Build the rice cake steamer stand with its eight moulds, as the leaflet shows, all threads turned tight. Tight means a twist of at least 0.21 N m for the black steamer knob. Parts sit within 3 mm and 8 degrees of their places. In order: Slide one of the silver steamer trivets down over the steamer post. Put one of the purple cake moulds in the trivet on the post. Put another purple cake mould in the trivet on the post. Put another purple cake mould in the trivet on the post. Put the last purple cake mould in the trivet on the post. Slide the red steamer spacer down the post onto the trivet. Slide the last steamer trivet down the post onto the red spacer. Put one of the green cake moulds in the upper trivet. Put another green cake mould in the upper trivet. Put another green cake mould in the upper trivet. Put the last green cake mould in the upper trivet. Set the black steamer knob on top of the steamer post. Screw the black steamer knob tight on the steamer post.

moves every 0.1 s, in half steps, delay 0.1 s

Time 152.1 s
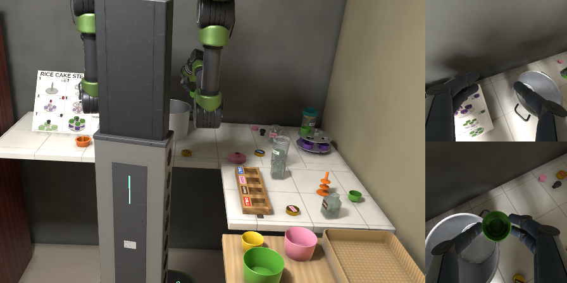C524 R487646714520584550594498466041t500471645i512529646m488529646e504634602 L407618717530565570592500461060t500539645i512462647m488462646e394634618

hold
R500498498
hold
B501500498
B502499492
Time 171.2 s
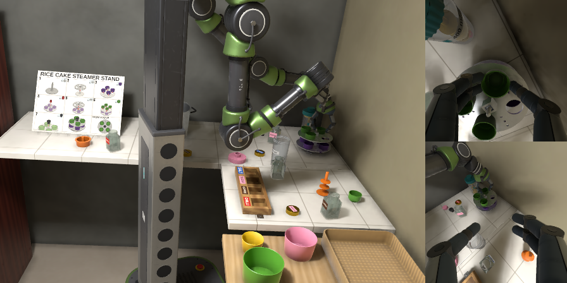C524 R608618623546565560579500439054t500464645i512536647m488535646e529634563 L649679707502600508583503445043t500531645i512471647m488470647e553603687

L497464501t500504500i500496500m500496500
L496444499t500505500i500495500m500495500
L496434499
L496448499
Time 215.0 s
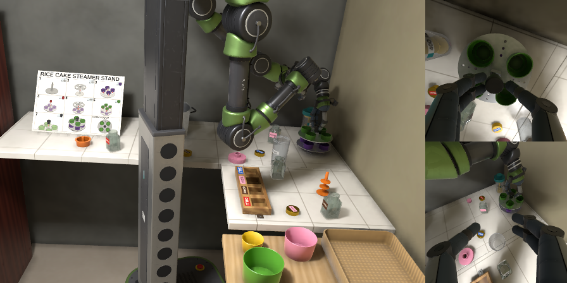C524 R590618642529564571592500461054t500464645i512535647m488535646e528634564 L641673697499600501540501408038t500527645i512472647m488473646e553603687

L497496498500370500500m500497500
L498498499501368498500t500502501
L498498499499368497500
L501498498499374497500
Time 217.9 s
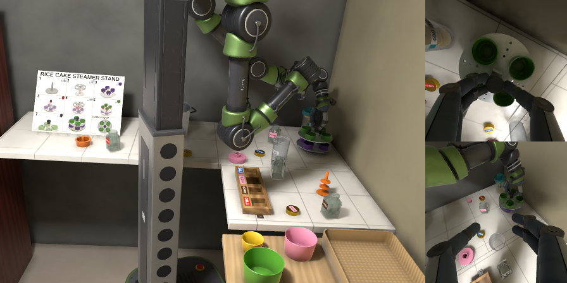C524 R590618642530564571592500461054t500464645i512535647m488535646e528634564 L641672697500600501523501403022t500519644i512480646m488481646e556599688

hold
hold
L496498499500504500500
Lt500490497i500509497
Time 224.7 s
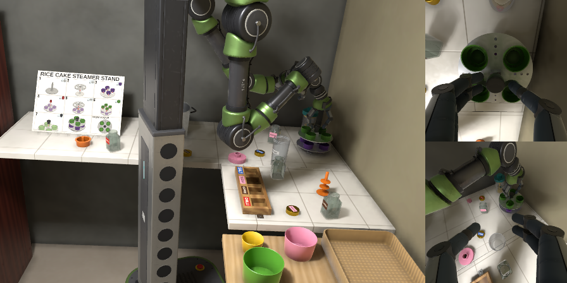C524 R590618642529564571592500462054t500464645i512535647m488535646e528634564 L641673698500600500600500496041t500529645i512472646m488471647e539617678

Lt500495499i500504499m500504499
L497496501t500496500i500504500m500505500
Lt500497500m500505500
Lt500497501
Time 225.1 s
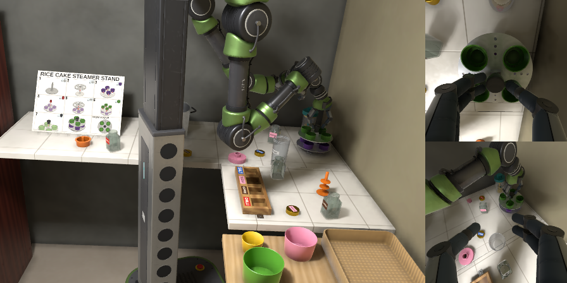C524 R590618642529564571592500462054t500464645i512535647m488535646e528634564 L641672698500600500600500496030t500524645i512477646m488477646e539617678

L498498499500506500500t500497501i500504501m500504501
L498498499500518500500t500496500i500504500m500504500
L498498499502542501500t500498500i500501500m500502500
L498498499500572500500t500494498i500505498m500505498
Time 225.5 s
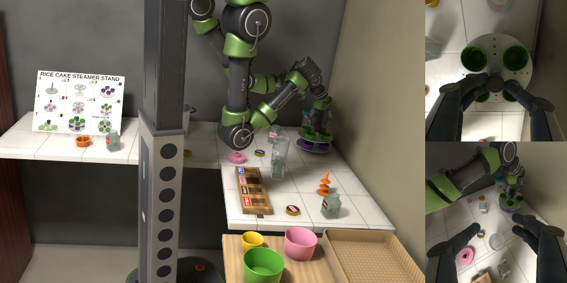C524 R590618642529564571592500462054t500464645i512535647m488535646e528634564 L641672698500600500599500488025t500522645i512479647m488480647e540616679

L498498499500598500500t500489496i500509497m500508497
L498498499500614500500t500487495i500510497m500509497
L498498499498622499500t500487495i500511497m500509497
L497498498498624499500
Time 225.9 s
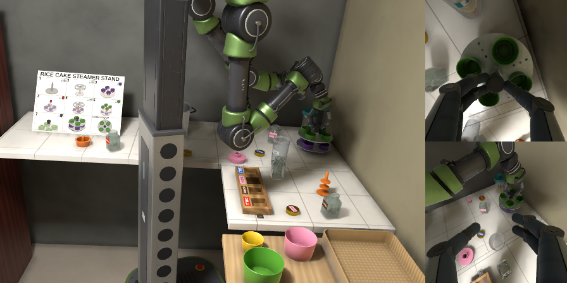C524 R590618642530564571592500461054t500464645i512535647m488535646e528634564 L641673697499600501578502437022t500520644i512480646m488481646e545611683

L497496498498624499500t500488496
L497498498498624499500
L497496498497604501500
L497496498497568501500
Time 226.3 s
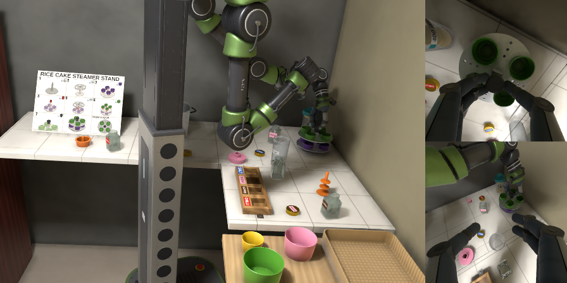C524 R590618642530564571592500461054t500464645i512535647m488535646e528634564 L641673697500600501523501403022t500520644i512480646m488481646e556599688

hold
hold
hold
hold
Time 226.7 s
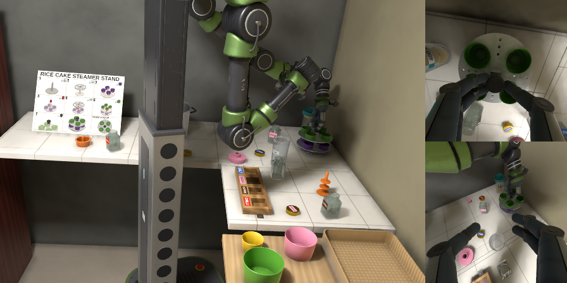C524 R590618642529564571592500462054t500464645i512535647m488535646e528634564 L641673697500600500508500400022t500520644i512480646m488481646e559595689

Lt500491497i500509497m500507498
Lt500497499i500503499m500502499
L498498496t500501500i500499500m500499500
L498498496500494500500t500502500i500498500m500498500
L498500496500460500500t500503500i500497500m500497500
L498500499500420500500t500504500i500496500m500496500
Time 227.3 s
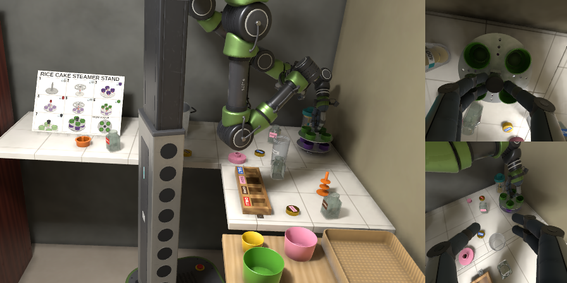C524 R590618642530564571592500462054t500464645i512535647m488535646e528634564 L641672697500600501513501401027t500522645i512477647m488478646e558596688

L498500499500388500500t500507501i500493500m500492500
L498498499498374499500t500507501m500492500
L497496498499370497500i500496500m500495500
L497496498499368497500t500503500
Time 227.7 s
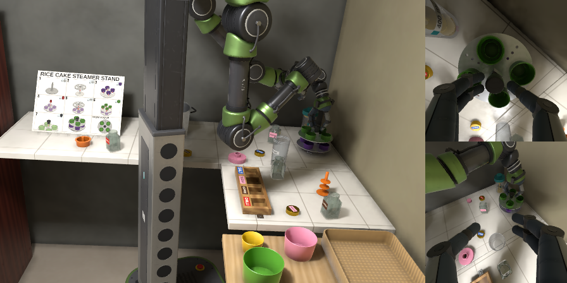C524 R590618642529564571592500462054t500464645i512535647m488535646e528634564 L641673697499600501569501428041t500529645i512471647m488471646e547610684

L498498499499368497500
L501498498499374497500
L501498498499408497500
hold
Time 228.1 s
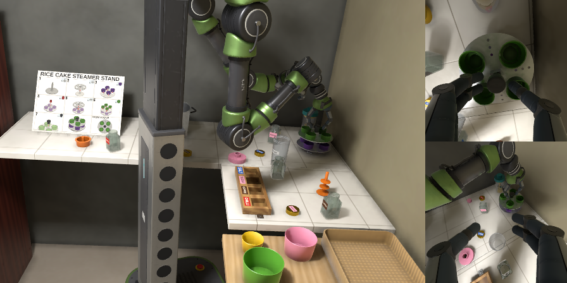C524 R590618642529564571592500462054t500464645i512535647m488535646e528634564 L641673698499600500599501487043t500530645i512470647m488470646e540616679

hold
hold
L497498501500498500500
hold
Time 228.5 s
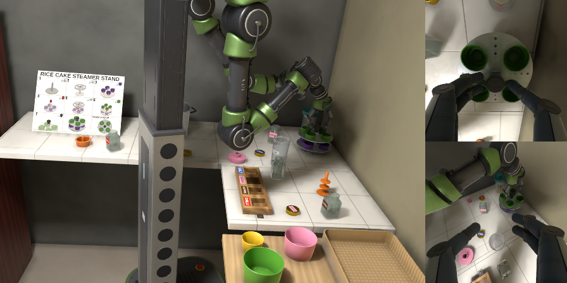C524 R590618642529564571592500462054t500464645i512535647m488535646e528634564 L641673697500600500600500496043t500530645i512470647m488470646e539617678

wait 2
Lt500492500i500508500m500508500
Lt500499500i500501500m500501500
Lt500494499i500505499m500505499
L497496501t500495500i500505500m500505500
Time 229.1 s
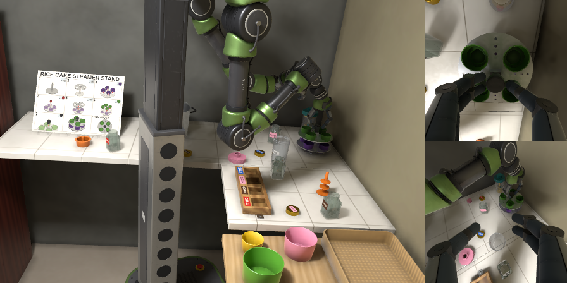C524 R590618642529564571592500462054t500464645i512535647m488535646e528634564 L641673698500600500600500497036t500527645i512474647m488474646e539617678

Lt500496500i500505500m500504500
Lt500496501m500504501
L497498501500510500500t500496500i500505500m500504500
L497498501500526500500t500497499i500503499m500502499
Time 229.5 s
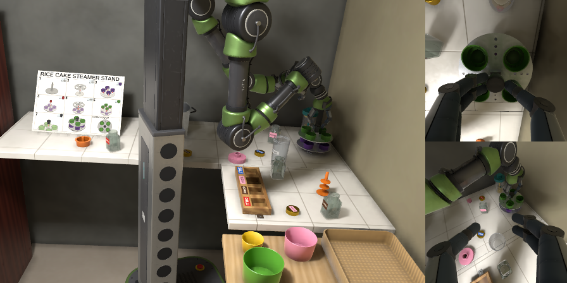C524 R590618642529564571592500462054t500464645i512535647m488535646e528634564 L641672698500600500600500496026t500522646i512479647m488479647e539617678

L497498501500558500500t500492497i500506498m500505498
L497498498500588500500t500489495i500508497m500507497
L497498498500610500500t500488496
L497498498500620500500t500488496i500508498m500507498
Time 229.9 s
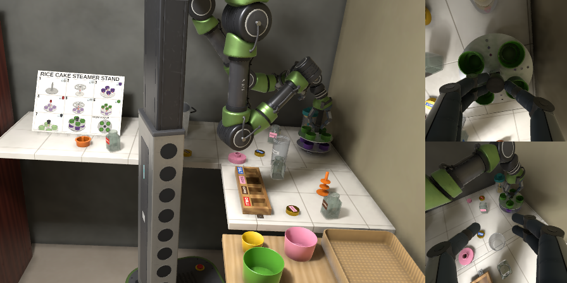C524 R590618642529564571592500461054t500464645i512535647m488535646e528634564 L641673698499600501591501458023t500520645i512480646m488481645e542614681

L497498498498622499500t500488496i500509497m500507498
L497498498498622499500m500508498
L495498497498624499500
L496498499498618499500t500488496
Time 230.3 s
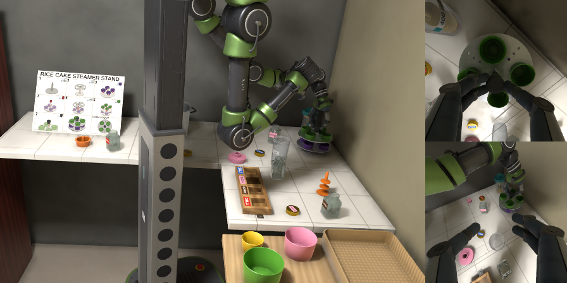C524 R590618642530564571592500461054t500464645i512535647m488535646e528634564 L641673697500600501546501411022t500520645i512480646m488481646e551605686

L496496499497586501500
L497496498497550501500t500489496m500507498
Lt500488496m500508498
Lt500489496m500507498
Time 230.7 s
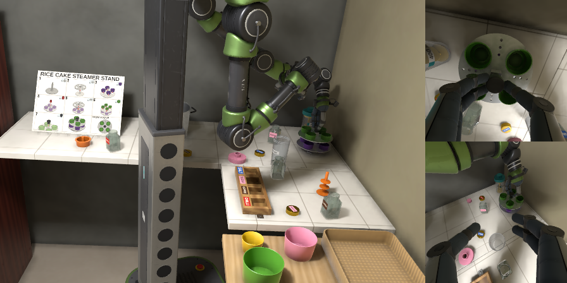C524 R590618642529564571592500462054t500464645i512535647m488535646e528634564 L641673697500600500510500400022t500520645i512480646m488481646e559595689

Lt500492498i500506499m500505499
hold
L497498498t500496499i500503499m500503499
Lt500500499i500501500m500501500
L495500497t500502500i500499500m500499500
Lt500503500i500498500m500498500
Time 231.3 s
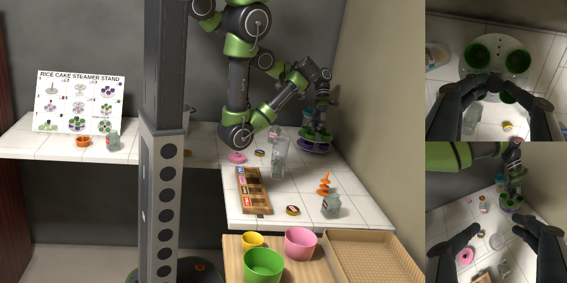C524 R590618642529564571592500462054t500464645i512535647m488535646e528634564 L641672697500600500509500400025t500521645i512479646m488480646e559594689

L495500497498478499500t500504500i500496500m500496500
L497500498498440499500t500507500i500493500m500492500
L496500499500402500500t500507500i500492500m500492500
L497498501500380500500i500494500
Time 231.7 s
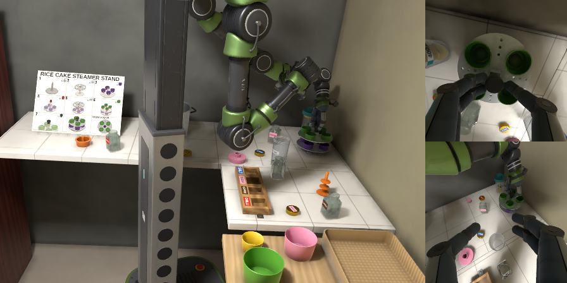C524 R590618642529564571592500461054t500464645i512535647m488535646e528634564 L641673697500600500525500403035t500526645i512474647m488474646e554602687

L497496498501372498500i500498500m500498500
L498496499499368497500
L499496497499368497500
L501498498499368497500
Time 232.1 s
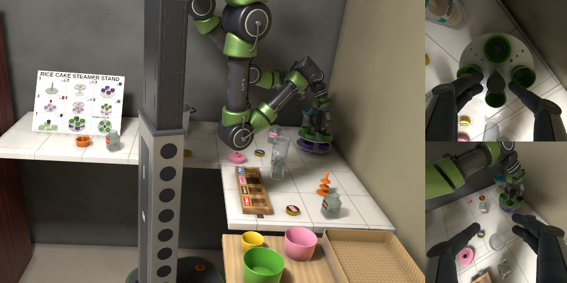C524 R590618642529564571592500462054t500464645i512535647m488535646e528634564 L641673698499600501581501442043t500530645i512471647m488471646e543613682

L501498498499390497500
L501498498499428497500
hold
hold
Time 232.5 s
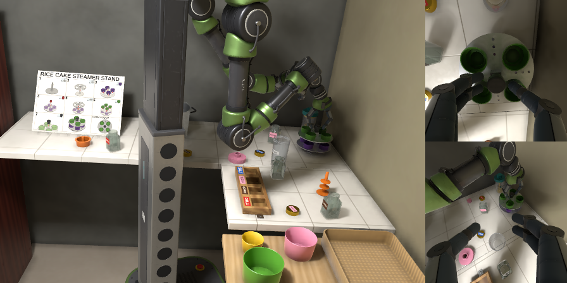C524 R590618642529564571592500462054t500464645i512535647m488535646e528634564 L641673698500600500600500494042t500530645i512471647m488471646e539617678

hold
hold
Lt500497500i500504500m500504500
L497496501t500489500i500511500m500511500
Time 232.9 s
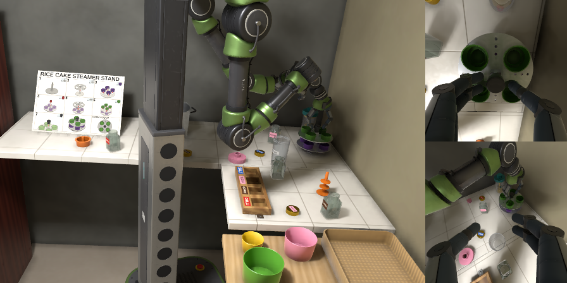C524 R590618642529564571592500462054t500464645i512535647m488535646e528634564 L641673698500600500600500497042t500530645i512471647m488471646e539617678

Lt500498500i500502500m500502500
Lt500499500i500502500m500501500
Lt500496500i500505500m500504500
L499498502t500496500i500505500m500504500
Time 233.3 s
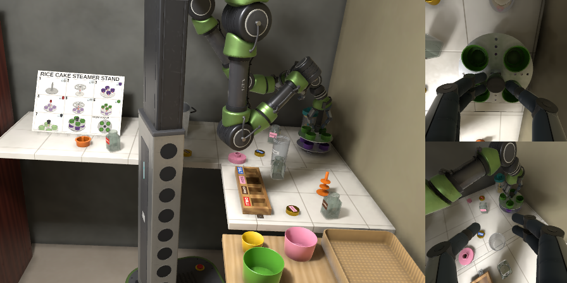C524 R590618642529564571592500462054t500464645i512535647m488535646e528634564 L641672698500600500600500496032t500525645i512477647m488476646e539617678

L500498500500510500500i500505500m500504500
L498498499500526500500i500501500m500501500
L498498499500558500500t500495498i500505498m500504499
L497498498500588500500t500491497i500508497m500506498
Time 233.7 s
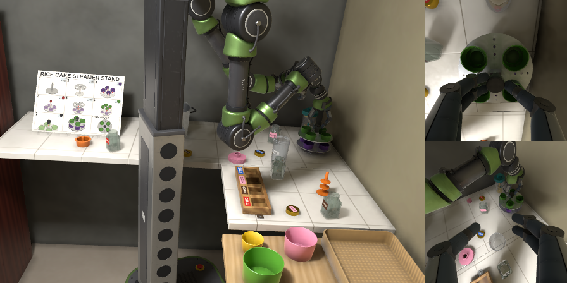C524 R590618642529564571592500462054t500464645i512535647m488535646e528634564 L641672698500600500599500485025t500522645i512480647m488480646e540616679

L498498499500608500500t500494498i500506498m500504499
L497498498499618497500t500493498i500506498m500504499
L497498498499622497500t500492498
L497498498498624499500i500507499m500505499
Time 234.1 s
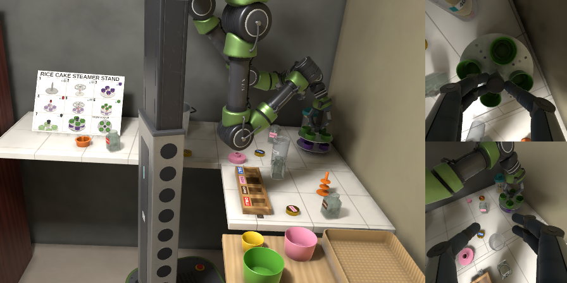C524 R590618642530564571592500461054t500464645i512535647m488535646e528634564 L641673698500600501573501431023t500521644i512481646m488481646e545611684

L497498498498624499500
L497498498498618499500i500507498
L497498498498586499500
Lt500491497i500508497m500506498
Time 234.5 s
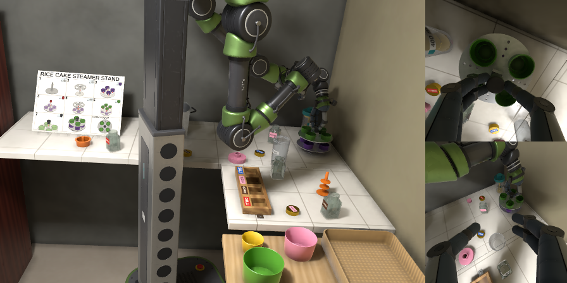C524 R590618642530564571592500461054t500464645i512535647m488535646e528634564 L641673698500600501518501402023t500521645i512481646m488481646e557598688

Lt500489497i500509497m500508498
L497498498500506500500t500488496i500510497m500509497
hold
Lt500493498i500507498m500505498
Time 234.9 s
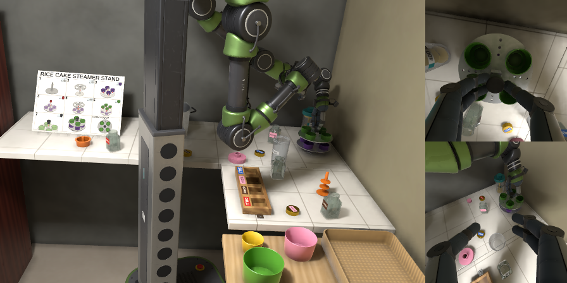C524 R590618642529564571592500462054t500464645i512535647m488535646e528634564 L641673697500600500509500400022t500520644i512481646m488481646e559595689

hold
L497498498t500496499i500504499m500503499
L495498497t500499500i500501500m500501500
L495498497499500502500t500501500i500499500m500499500
Lt500503500i500498500m500498500
L495500497499480502500t500504500i500497500m500496500
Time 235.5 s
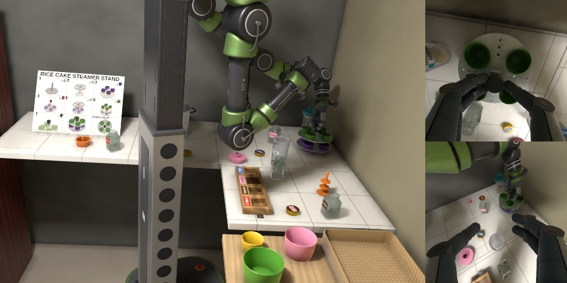C524 R590618642529564571592500461054t500464645i512535647m488535646e528634564 L641673697500600500509500400026t500522645i512478647m488479646e559595689

L497500498500440500500t500508500i500492500m500492500
L497500498500404500500i500491499m500491500
L498498499501380498500m500494500
L498496499499372497500i500497500
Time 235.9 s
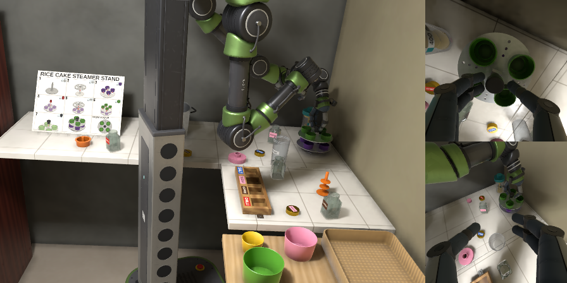C524 R590618642529564571592500462054t500464645i512535647m488535646e528634564 L641673697499600500548501412041t500529645i512470646m488471646e551605686

L498496499499368497500t500501500
L498496499499368497500t500501501i500501501
L499498497499368497500
L501498498499390497500i500501500
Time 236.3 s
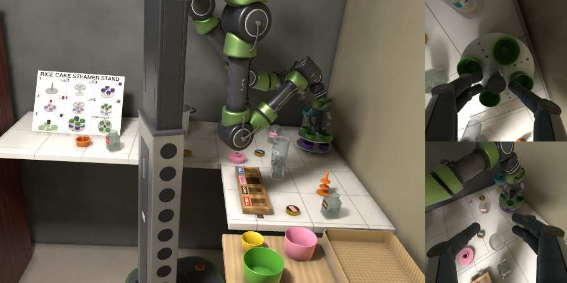C524 R590618642529564571592500462054t500464645i512535647m488535646e528634564 L641673698499600500594501466043t500530646i512470647m488470646e541615680

L501496498499428497500
hold
hold
hold
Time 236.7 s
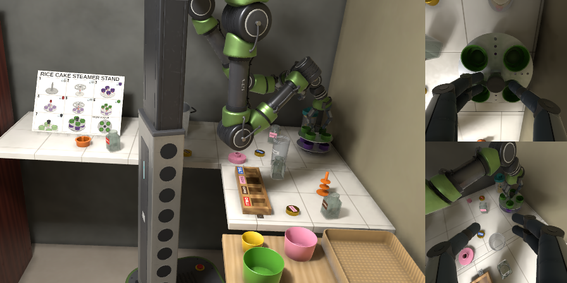C524 R590618642529564571592500462054t500464645i512535647m488535646e528634564 L641673698500600500600500496043t500531646i512471647m488470646e539617678

hold
Lt500495500i500504500m500504500
Lt500489500i500511500m500511501
Lt500492500i500511500m500511500
L499498502t500495498i500503499m500503499
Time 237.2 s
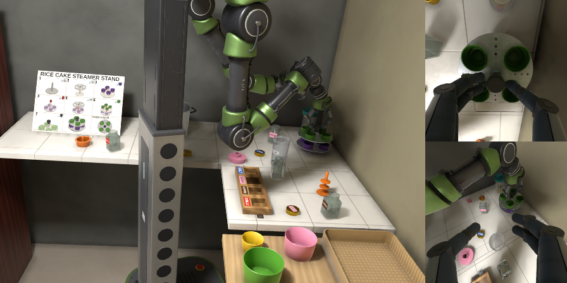C524 R590618642529564571592500462054t500464645i512535647m488535646e528634564 L641673698500600500600500496031t500524646i512476647m488476647e539617678

Lt500491497i500506498m500506498
L499498502500502500500t500486495i500509497m500508497
L497498501500512500500t500486495i500510497
L497498501500526500500i500510497m500508498
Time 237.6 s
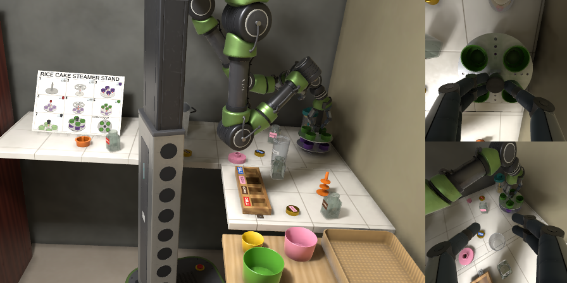C524 R590618642529564571592500461054t500464645i512535647m488535646e528634564 L641673698500600500600500496023t500520645i512480646m488481646e539617678

L496498499500558500500
L496498499500586500500t500488496
L496498499500608500500i500510497
L497498498498618499500
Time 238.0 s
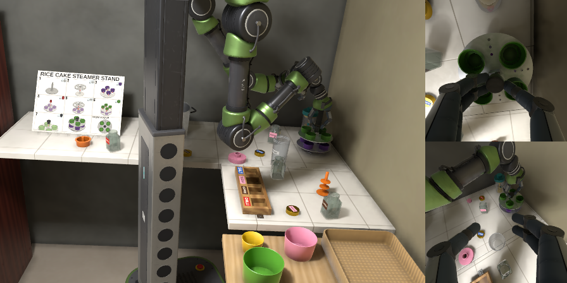C524 R590618642529564571592500461054t500464645i512535647m488535646e528634564 L641673697499600500594501465022t500520644i512480646m488481646e542614681

L497498498498624499500
L497498498498624499500
L496498499498624499500
L496498499498618499500
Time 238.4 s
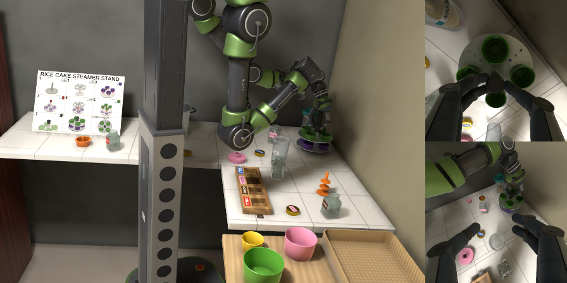C524 R590618642530564571592500461054t500464645i512535647m488535646e528634564 L641673697499600501553501415022t500520644i512480646m488481646e551605686

L496498499497588501500
hold
hold
hold
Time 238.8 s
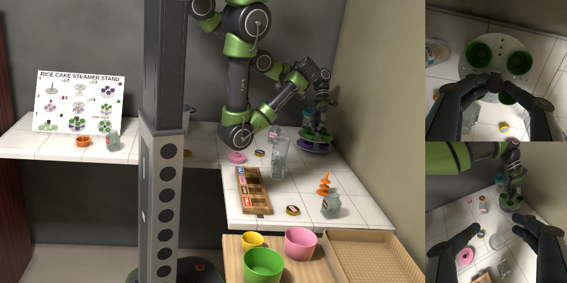C524 R590618642530564571592500462054t500464645i512535647m488535646e528634564 L641673697500600500511500401022t500520644i512480646m488481646e559594689

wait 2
L497498498t500494498i500505499m500504499
Lt500501500i500501500m500501500
L498498496t500502500i500499500m500499500
L498498496498494499500t500503500i500497500m500497500
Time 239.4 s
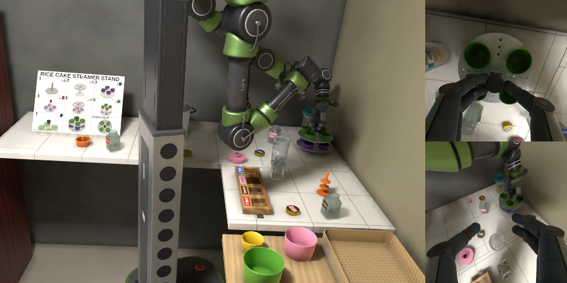C524 R590618642529564571592500462054t500464645i512535647m488535646e528634564 L641673697500600500509500400025t500521645i512479646m488480646e560594689

L498498496499460497500t500503500i500496500m500496500
L499500497501422498500t500507500i500493500m500492500
L498498499500390500500m500492500
L497496498500376500500t500506500
